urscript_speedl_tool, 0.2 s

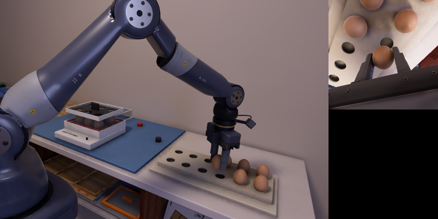R 194 353 601, 0 100 0, 37 0 -93, 40. Base. Camera 426, 2 29 96, 100 -6 0

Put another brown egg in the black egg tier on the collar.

speedl(in_tool([-0.110, -0.181, -0.107, 0.00, 0.00, -0.02]), a=5)
rq_move(176)
set_base([0.000, 0.000, 0.00])
